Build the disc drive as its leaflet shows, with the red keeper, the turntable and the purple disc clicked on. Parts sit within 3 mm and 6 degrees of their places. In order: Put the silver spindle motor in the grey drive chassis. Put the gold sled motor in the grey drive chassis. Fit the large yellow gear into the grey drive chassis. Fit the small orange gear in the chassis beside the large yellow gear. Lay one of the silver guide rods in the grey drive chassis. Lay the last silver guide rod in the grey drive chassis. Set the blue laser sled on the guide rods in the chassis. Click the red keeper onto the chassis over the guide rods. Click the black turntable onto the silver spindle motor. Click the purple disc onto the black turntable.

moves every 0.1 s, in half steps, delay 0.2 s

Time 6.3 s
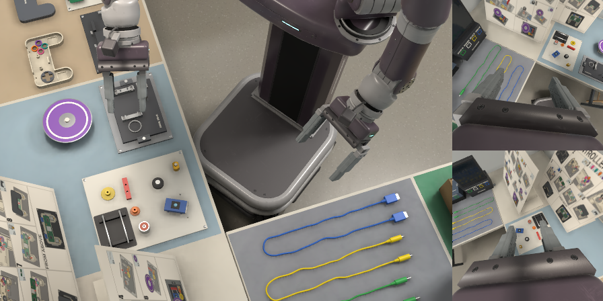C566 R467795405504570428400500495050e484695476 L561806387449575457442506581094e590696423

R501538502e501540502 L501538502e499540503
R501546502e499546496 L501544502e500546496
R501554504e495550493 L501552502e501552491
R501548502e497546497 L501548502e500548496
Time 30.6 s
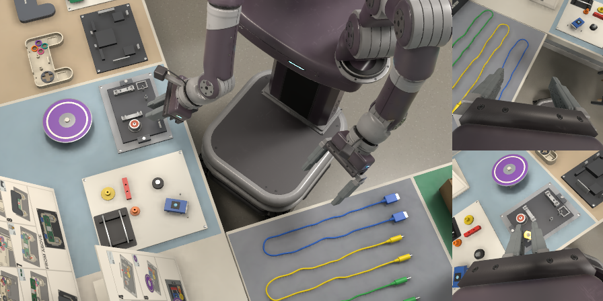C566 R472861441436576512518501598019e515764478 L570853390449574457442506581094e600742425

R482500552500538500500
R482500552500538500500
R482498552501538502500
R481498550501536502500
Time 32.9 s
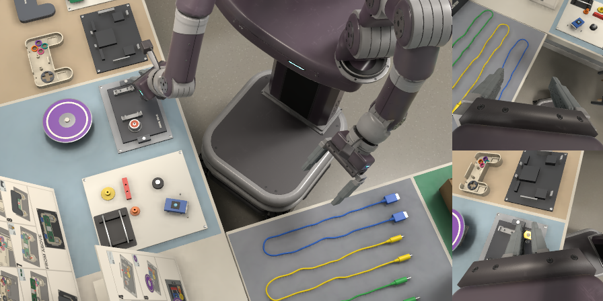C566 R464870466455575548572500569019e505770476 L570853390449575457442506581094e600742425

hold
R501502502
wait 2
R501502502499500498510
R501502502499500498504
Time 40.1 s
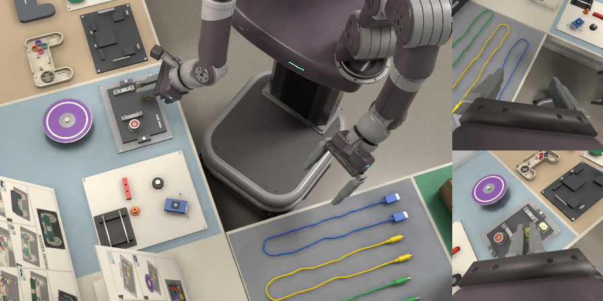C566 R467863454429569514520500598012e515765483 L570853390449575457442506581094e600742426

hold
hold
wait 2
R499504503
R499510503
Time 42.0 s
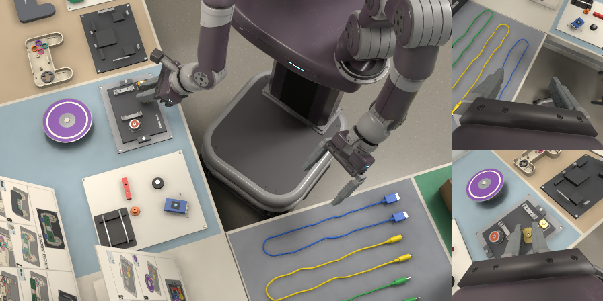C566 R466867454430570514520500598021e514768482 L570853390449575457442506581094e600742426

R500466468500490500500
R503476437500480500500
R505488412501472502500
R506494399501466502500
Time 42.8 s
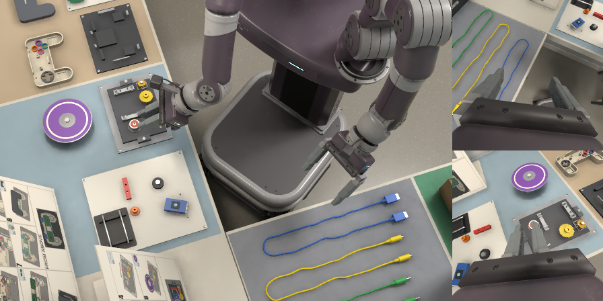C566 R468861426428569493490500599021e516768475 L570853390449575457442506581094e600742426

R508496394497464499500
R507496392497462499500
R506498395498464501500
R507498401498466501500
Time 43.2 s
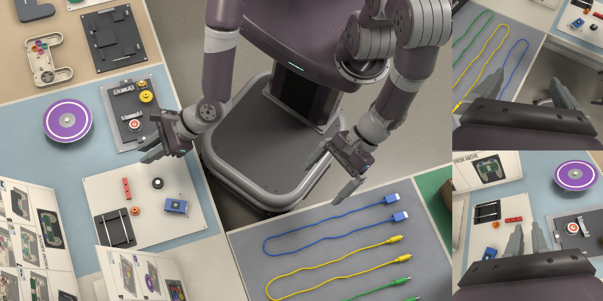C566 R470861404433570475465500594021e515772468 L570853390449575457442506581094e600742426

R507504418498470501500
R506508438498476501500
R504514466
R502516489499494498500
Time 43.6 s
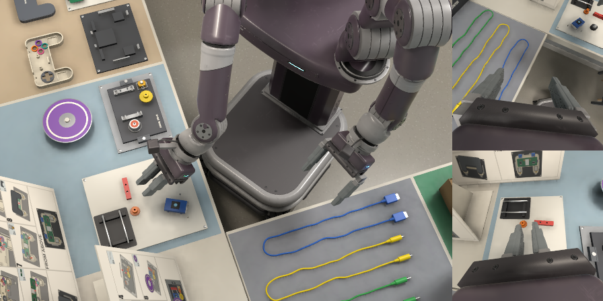C566 R472862386439569462447500585021e514777461 L570853390449575457442506581094e600742426

R500512500
hold
R499500503498500501500
hold
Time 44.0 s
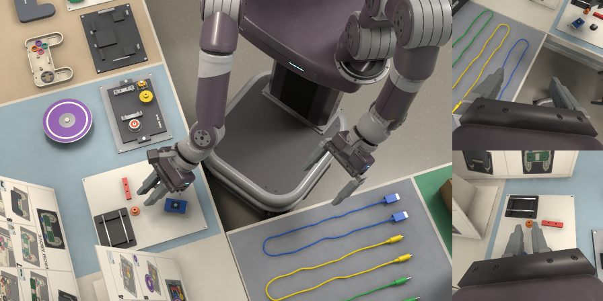C566 R472864384440570460445500583021e513779460 L570853390449575457442506581094e600742426

hold
hold
R488502496
R474508489
R463516482
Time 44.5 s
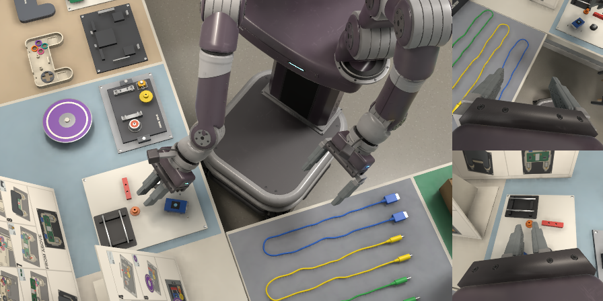C566 R472865384440569460445500583021e513780459 L570853390449575457442506581094e600742426

R460520481
R471524486500500500500
R485528495
R496524501
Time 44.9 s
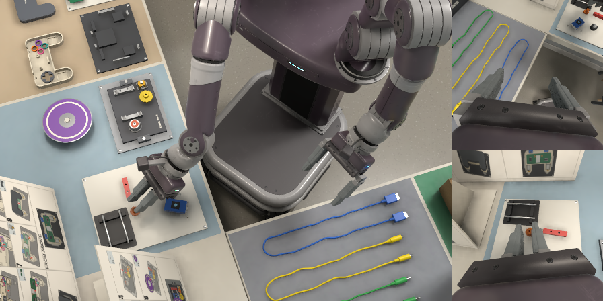C566 R464869380440570460445500584021e509785456 L570853390449575457442506581094e600742426

R499516503
R501508502
hold
hold
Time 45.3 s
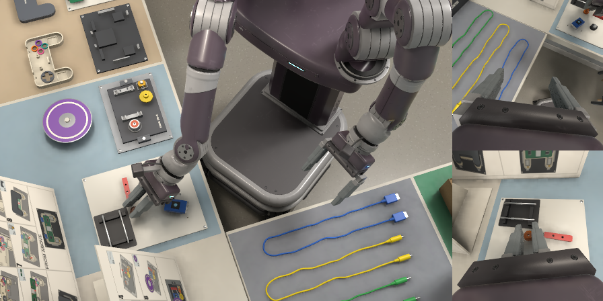C566 R464873379440570461445500584021e508789455 L570853390449574457442506581094e600742426

hold
hold
R499498503500500500479
hold
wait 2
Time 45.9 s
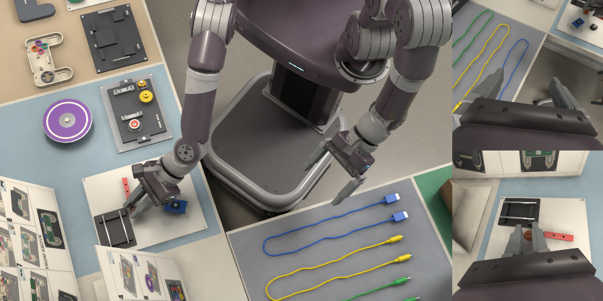C566 R464874379440570461445500584012e508789455 L570853390449575457442506581094e600742426

R501494502
R501476502
R500456506
R499440526500506500500
R499436552500514500500
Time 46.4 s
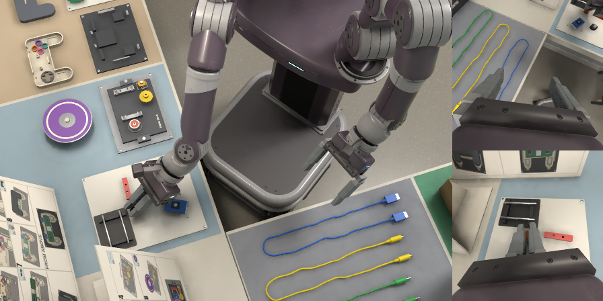C566 R464871379440569460445500583012e509785456 L570853390449575457442506581094e600742426

R499458582500522500500
R500484601500528500500
R500498611502532499500
R501500613502534499500
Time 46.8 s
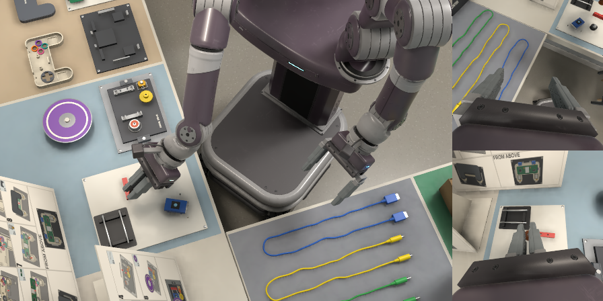C566 R464861391436569466454501589012e511775464 L570853390449574457442506581094e600742426

R501502613502532499500
R502502615502532499500
R502502615502532499500
R502500615500534500500
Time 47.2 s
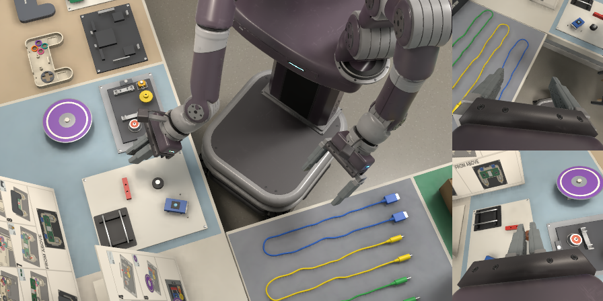C566 R464861413431569481474501597012e513769472 L570853390449575458442506581094e600742426

R502500615500534500500
R502500615502532499500
R501502613502532499500
R501502609502532499500e499480524
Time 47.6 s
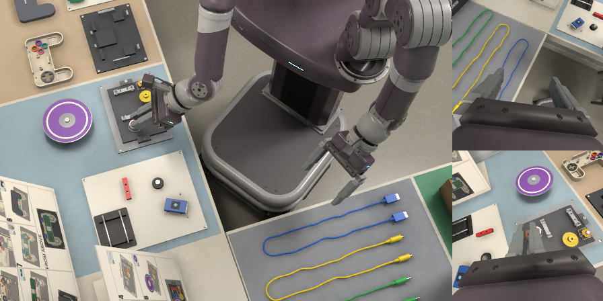C566 R464860436428570496496501600012e514765481 L570853390449575458442506581094e600742426

R502502594502528499500e495476508 Le500500504
R502502577502522499500e495482504
R500510549503514501500e496498500
R500514523e498508494
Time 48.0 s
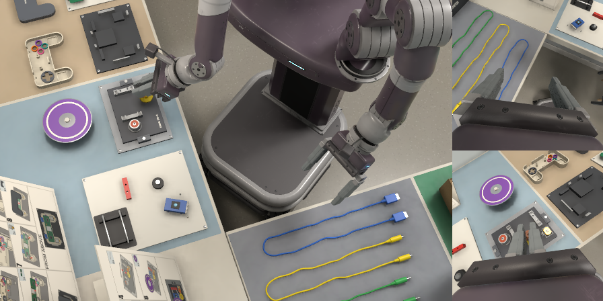C566 R464861457429570511516501599012e513760485 L570853390449574457442506581094e600742426

R501510508500502500500e498508494
Re499502498
hold
hold
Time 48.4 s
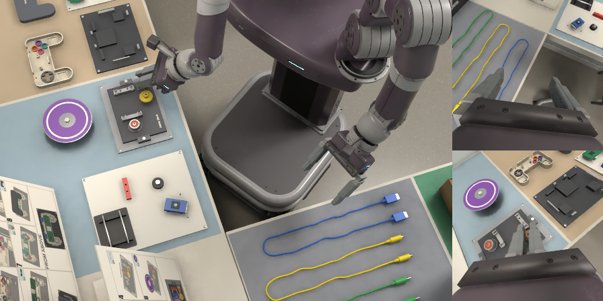C566 R464863461430569514520500598012e513761484 L570853390449575457442506581094e600742426

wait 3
R498504501
R497510499
R497514499
R498516501
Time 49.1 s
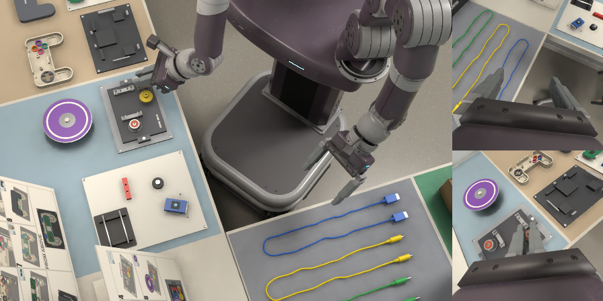C566 R464863461430570514520500598012e513762484 L570853390449574457442506581094e600742426

R501514502
R501510502
hold
R499502503
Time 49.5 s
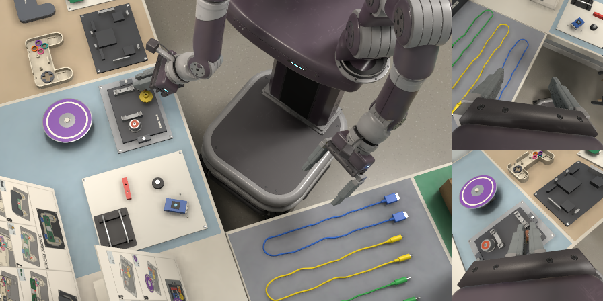C566 R464866461430570514520500598012e512764482 L570853390449575457442506581094e600742426

hold
hold
R501500502500500500510
R501500502500500500509
hold
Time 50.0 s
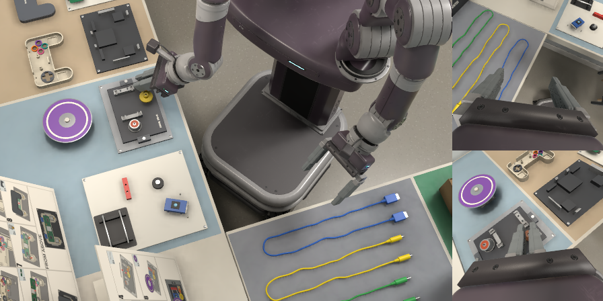C566 R464867461429569514520500598020e512765482 L570853390449574457442506581094e600742426

hold
R499490503
R499474503
R496466491499494496500
R494470472499482492500
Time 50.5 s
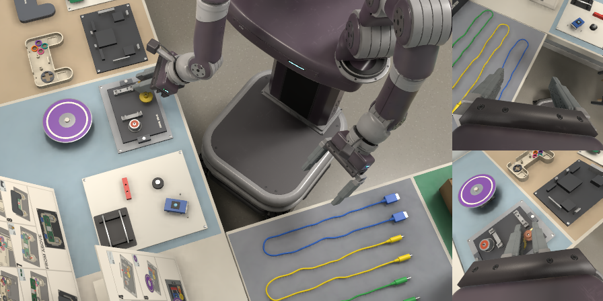C566 R464866461429569514520500598021e512763483 L570853390449575457442506581094e600742426

R492482458498474488500e491472505 Le501500502
R489492450497468486500e487478499 Le501500504
R491500448496466484500
R491500448496464484500
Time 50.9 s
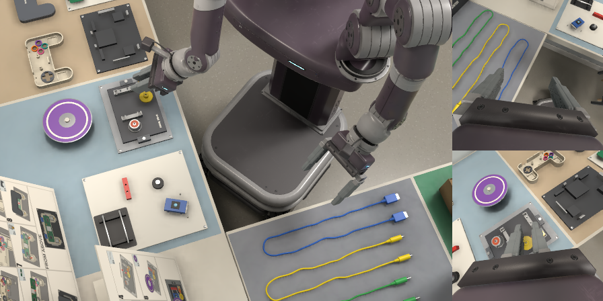C566 R463861455433574504507501600021e511757485 L570853390449574457442506581094e600742426

R491500448497464486500
R491500448498464488500
R492498447496464489500
R492498447496462489500
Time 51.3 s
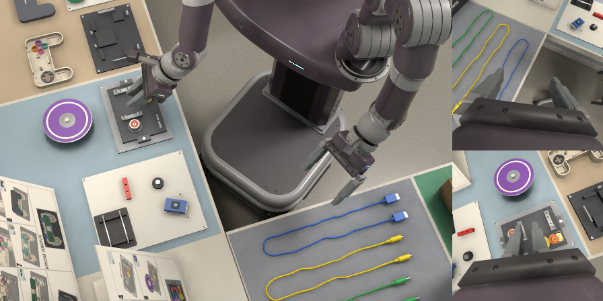C566 R461861443442581487482503598021e507756485 L570853390449574457442506581094e600742427

R493498449496462491500
R494498451495462493500
R493498449496462495500
R494498451496462495500
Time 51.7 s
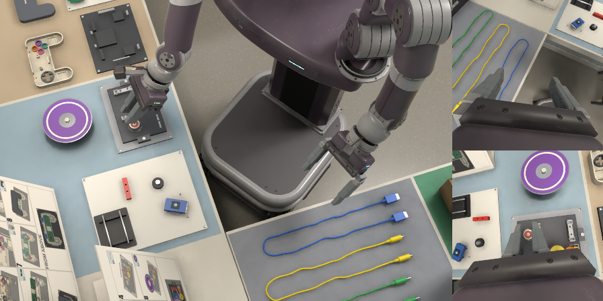C566 R459861432454584472457507590021e503756484 L570853390449574457442506581094e600742427

R494498451496462495500
R492496452494462496500
R495496453495462498500
R495496455496462500500
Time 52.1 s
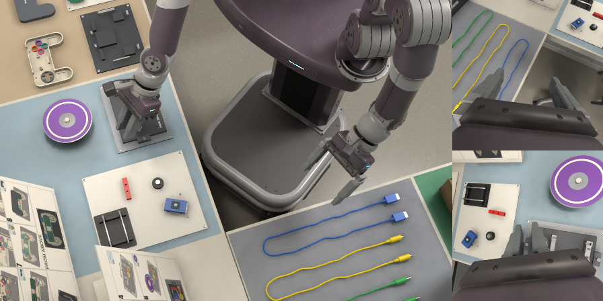C566 R458862421467585459435511575021e499758482 L570853390449575457442506581094e600742427

R495498455494462500500
R495498455494462500500
R496496457494462502500
R495496459494462502500
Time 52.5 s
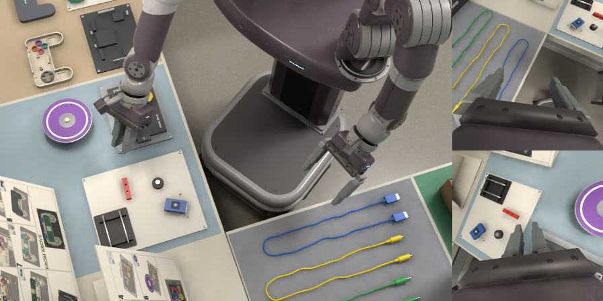C566 R457862411480583449417513554021e494763480 L570853390449575457442506581094e600742427

R497496458493462505500
R497496458493464505500
R497496460493464505500
R496498463494464507500
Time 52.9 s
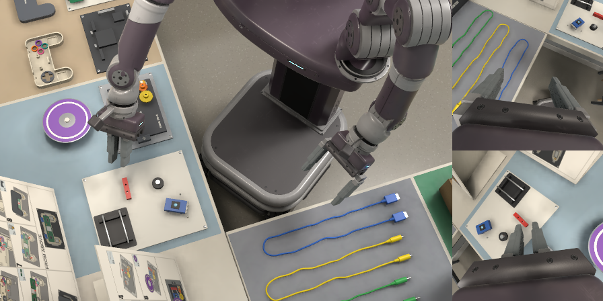C566 R456861402493581442405513529021e489768477 L570853390449575457442506581094e600742427

R496496463492462507500
R498496462492462507500
R497496465492464507500
R497498465493464509500
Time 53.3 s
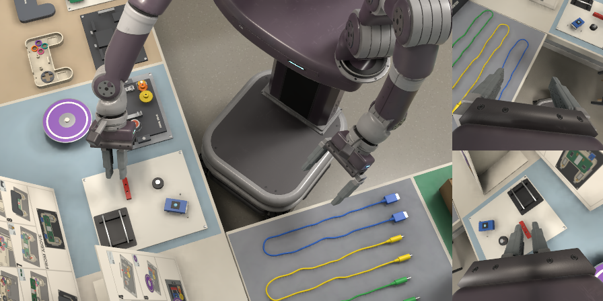C566 R455861394506579439400509502021e485774473 L570853390449575457442506581094e600742427

R498500467491466510500
R498502468492468507500
R498508477494476507500
R498514490497488503500
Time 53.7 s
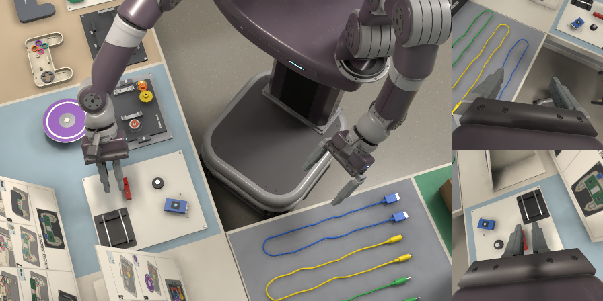C566 R455862386517576438403503477021e481781468 L570853390449575457442506581094e600742427

R501514497
hold
R501500502
hold
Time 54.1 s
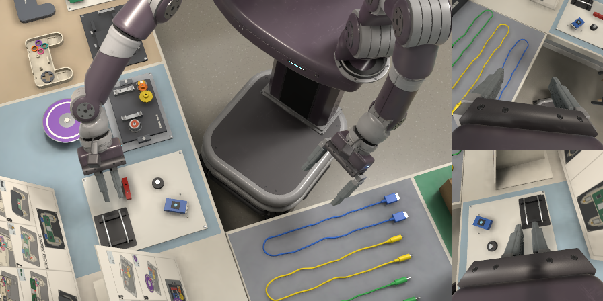C566 R455864383521576438405500468021e479785467 L570853390449575457442506581094e600742427

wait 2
R506502487498500501489
R512508470
R519514454500498500500
R519516450
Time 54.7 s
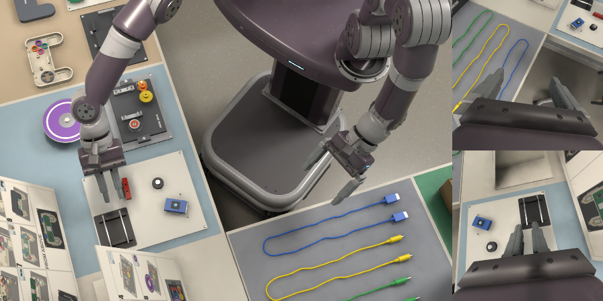C566 R455865382521575437405500469010e480787465 L570853390449575457442506581094e600742427

R515522462
R509528479
R503526492
R502520499
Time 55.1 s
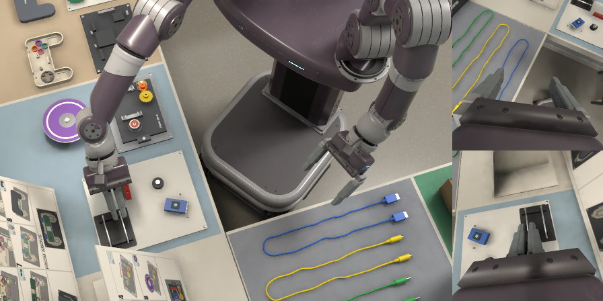C566 R459869373521576438405500468010e480793459 L570853390449575457442506581094e600742427

R501508502
hold
hold
hold
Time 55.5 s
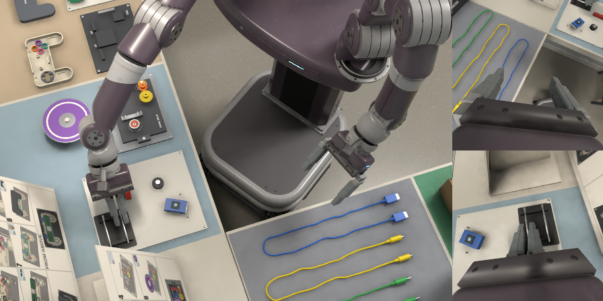C566 R459873372521575438405500468010e480796459 L570853390449575457442506581094e600742427

hold
hold
hold
R501498504
hold
hold
hold
R501498502500500500491
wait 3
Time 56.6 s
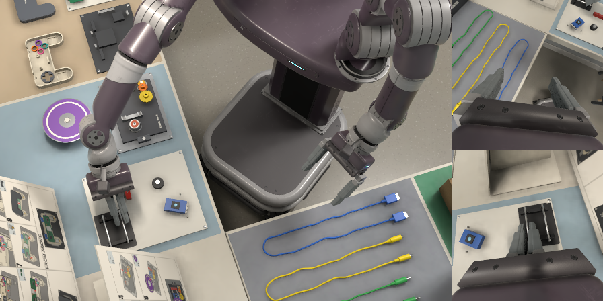C566 R459873372521575438405500468003e480796459 L570853390449575457442506581094e600742427

R501488502
R501468502
R501450514
R503438535
R502446561
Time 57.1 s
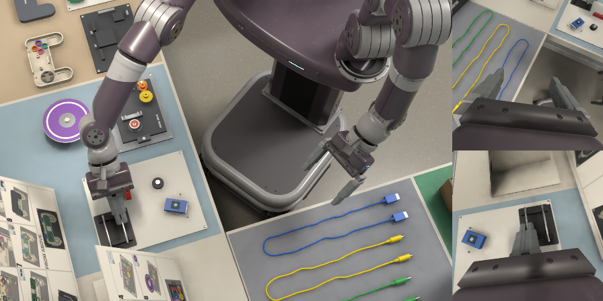C566 R459869372521575438405500468003e481791460 L570853390449575457442506581094e600742427

R504470587
R505492601
R504500606
R504500606
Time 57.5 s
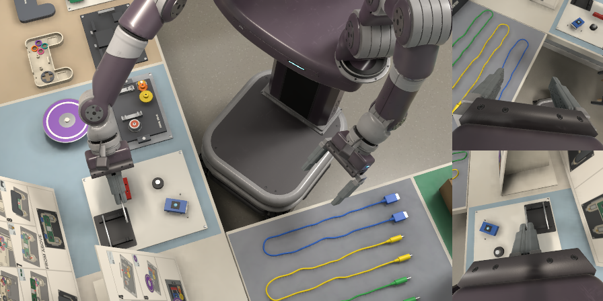C566 R460861386521575437405499468003e483778470 L570853390449575457442506581094e600742427

R506500605
R506500605e513476561
R505502607
R505500607
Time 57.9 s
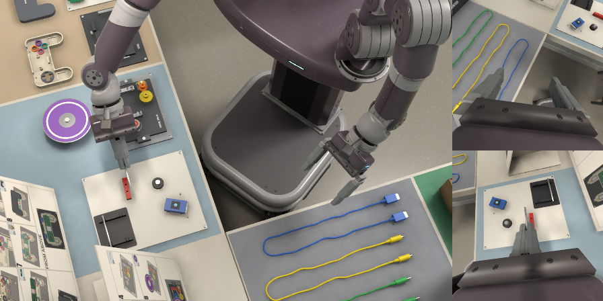C566 R460861407521575437405499468003e485771483 L570853390449575457442506581094e600742427

R504500606
R506502605
R506502605
R506500603e501476547 Le501500502
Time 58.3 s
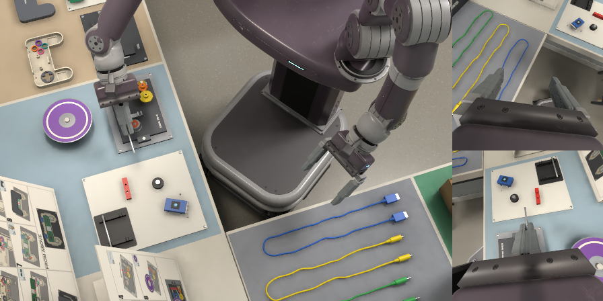C566 R461861429521575437405500468003e487767495 L570853390449575457442506581094e600742427

R505500601
R504510582500500500500
R505530556
R503538529
